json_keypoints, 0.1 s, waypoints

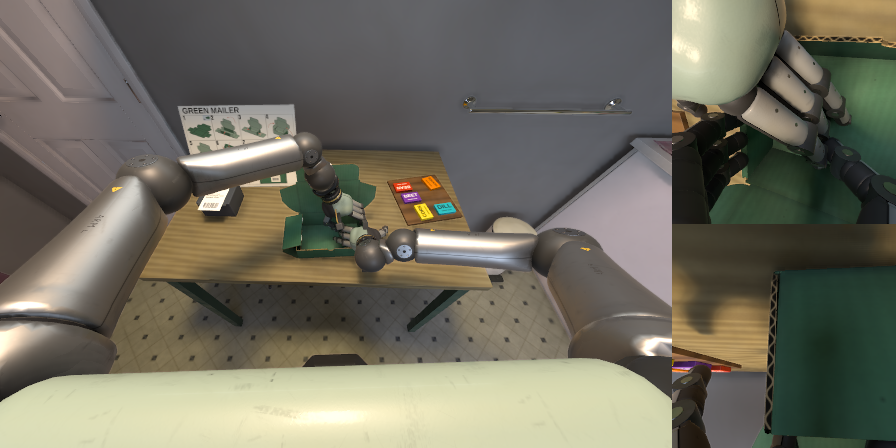R 555 -103 841, 77 -5 -64, 0 100 -8, 126, tips 0 -78 143, 23 93 137, 0 76 145, -23 76 145. L 560 -56 866, 2 -35 -94, -1 94 -35, 68, tips 0 44 144, 23 -42 147, 0 -41 147, -23 -41 147. Base. Camera 123 -2 1460, 60 -2 -80, -3 -100 0
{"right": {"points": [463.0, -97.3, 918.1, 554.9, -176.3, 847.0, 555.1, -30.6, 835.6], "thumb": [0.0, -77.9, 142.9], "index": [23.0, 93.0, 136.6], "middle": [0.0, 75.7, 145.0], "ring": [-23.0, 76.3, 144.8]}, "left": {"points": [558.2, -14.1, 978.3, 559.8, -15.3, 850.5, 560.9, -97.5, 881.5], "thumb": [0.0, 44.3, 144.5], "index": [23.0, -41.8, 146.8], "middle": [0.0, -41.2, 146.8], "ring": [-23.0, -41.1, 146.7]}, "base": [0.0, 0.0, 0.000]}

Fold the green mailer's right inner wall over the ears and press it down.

{"right": {"points": [463.1, -97.5, 916.5, 556.1, -174.8, 845.0, 554.9, -29.1, 835.0], "thumb": [0.0, -89.4, 136.2], "index": [23.0, 101.1, 128.8], "middle": [0.0, 94.7, 133.4], "ring": [-23.0, 90.8, 136.0]}, "left": {"points": [554.6, -17.2, 953.9, 555.9, -14.3, 828.4, 557.4, -85.5, 848.6], "thumb": [0.0, 42.0, 144.6], "index": [23.0, -27.2, 147.3], "middle": [0.0, -28.9, 146.3], "ring": [-23.0, -28.8, 146.3]}, "base": [0.0, 0.1, 0.000]}
